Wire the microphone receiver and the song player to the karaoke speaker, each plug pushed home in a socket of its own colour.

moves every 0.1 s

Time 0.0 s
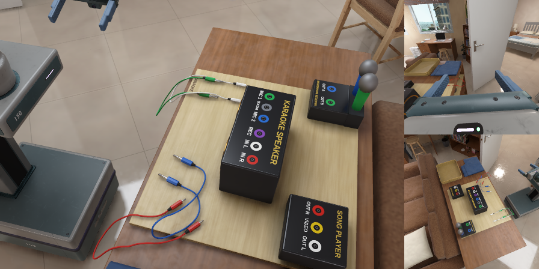C551 R428622427479526406402496520110e361588516

hold
B503500498
B512500493
B525500486
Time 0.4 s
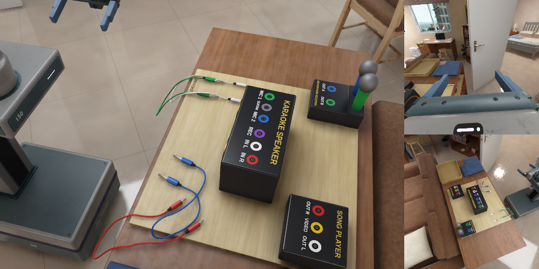C551 R430622426479526406402496521110e363588516

B538499479
R502501498 B548499473
B556498469
B562498467
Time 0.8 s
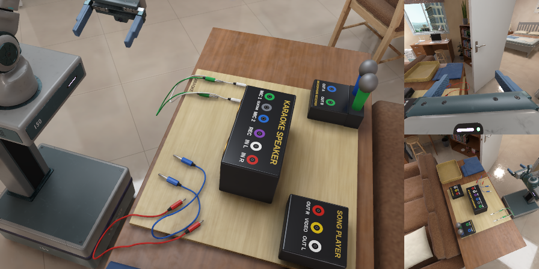C551 R447622410471526408404496529110e385588507

B566498464
B567498465
B565498465
B560498467
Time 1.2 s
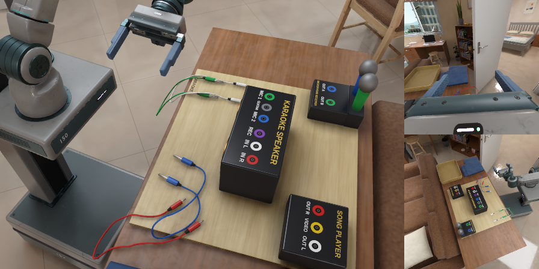C551 R468622389461526412408496539110e416588492

B554498471
B546499476
B535499483
R499499502 B523499488
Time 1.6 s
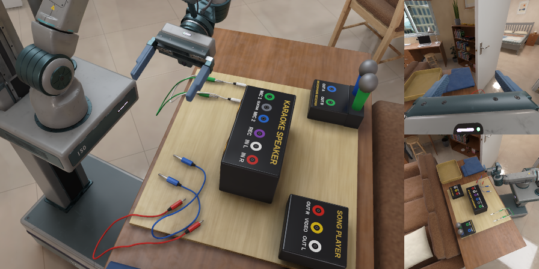C551 R480622374455526414411496545110e437588479

R498499502 B511500494
hold
hold
hold
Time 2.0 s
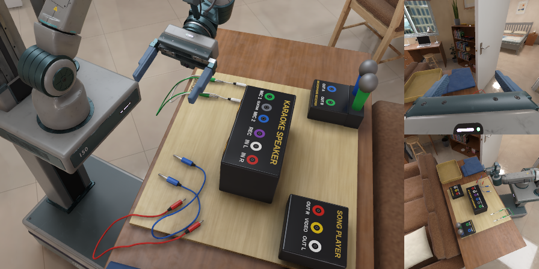C551 R481622374455526415411496546110e440588477

hold
R491498499502504488460
R482496499503508475460
R478496498505511469460
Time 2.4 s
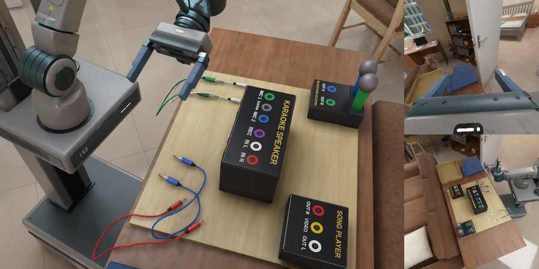C551 R476621373456539419416515552110e435584476

R481499499506512469500
R483502499506513469500
R484504498507514470500
R485506497508516471460
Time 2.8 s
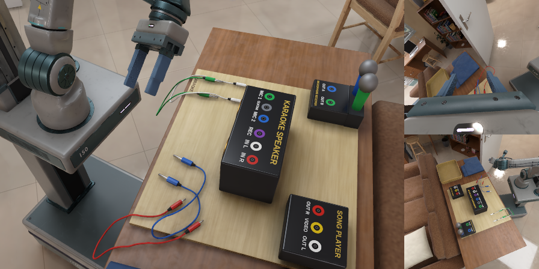C551 R469622373465564432442542570070e424578471

R488508497509517472460
R490510497511518474466e488492488
R492511497512518475500
R494513497512520476500
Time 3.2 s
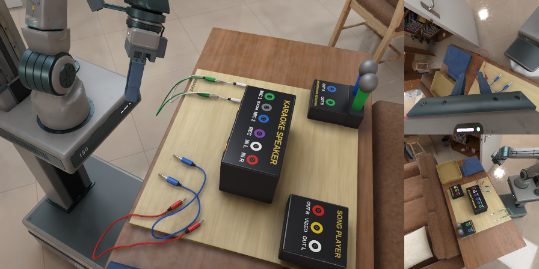C551 R465627371478585451480545587028e418574466

R495514498513521477500
R497514498514522479500
R499515497515522480500
R501517497516523482500e498493476
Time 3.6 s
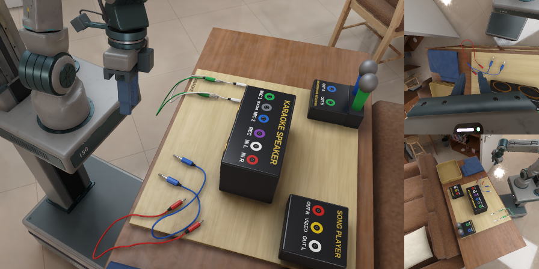C551 R464633370495597475522526594028e415571458

R503517497517524484500
R504517497518525486500
R504518497518525487500
R505518497518526489500
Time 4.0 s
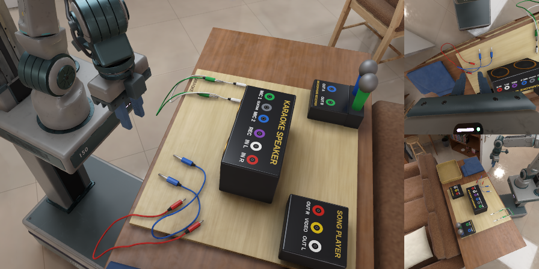C551 R465641369510599500558494582028e413567445

R507519497519527491500
R508519496520527493500
R508520495520527495500
R508520495519527497500
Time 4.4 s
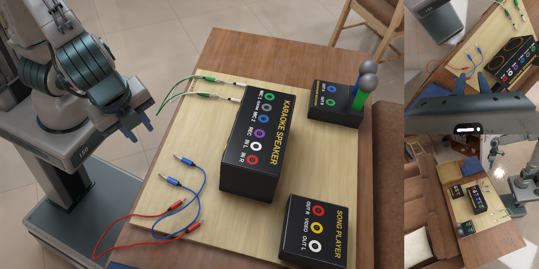C551 R469649368524595522582469547028e404566423

R509521494519527498500
R509522493519528499500
R509523493519528501500
R509524493519528503500
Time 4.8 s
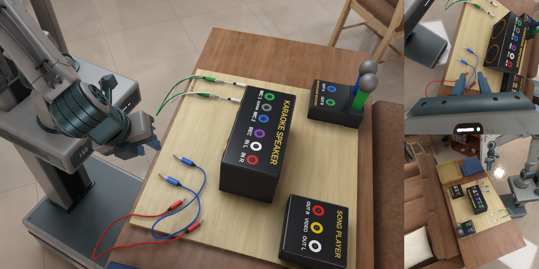C551 R473658365535587535592462501028e396570403

R509524492519527504500e493514462
R508525491518527505500e495514466
R507526490518528507500
R506527490517529508500
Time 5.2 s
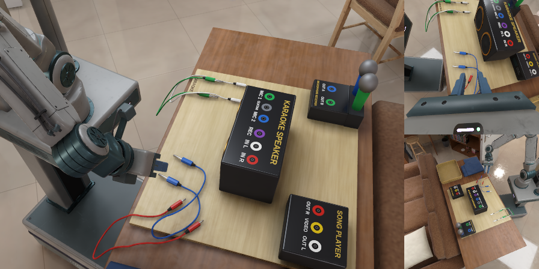C551 R476670361544579542586476455028e394576388

R506527489516529508500
R505527491515528509500
R506528493514526509500
R509534497508517506500
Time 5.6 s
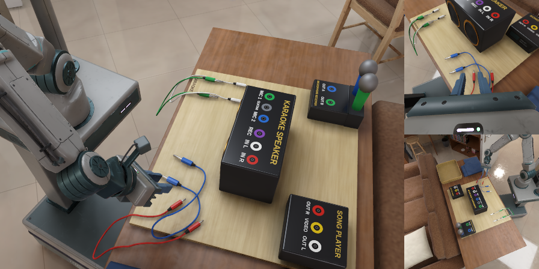C551 R479682357551576540563499422028e397581380

R511539501503507503500
R511535505e506518476
R510527506
R507519505
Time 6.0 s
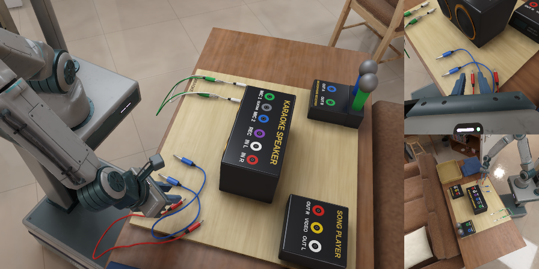C551 R483695359551576540561501421028e400588370

R505515504
R503508503
hold
hold
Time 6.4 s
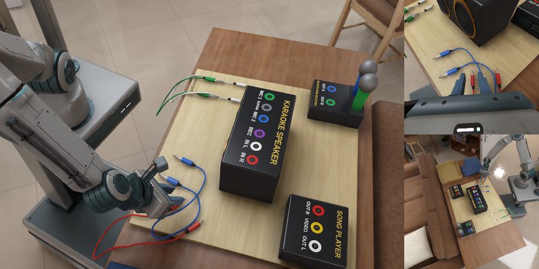C551 R484698360551577540561501421028e401590368

hold
R500500499500501500489
R500502500500500500500
R500505500
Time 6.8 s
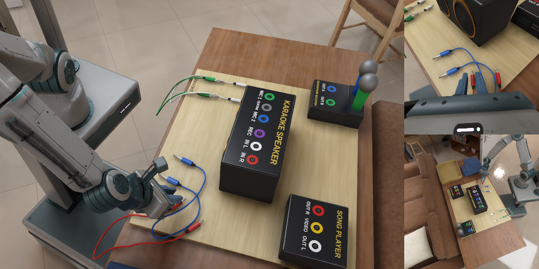C551 R484699360551577540561501421017e401590368

R500506500
R500506500
R499506500499499500500
R500506500
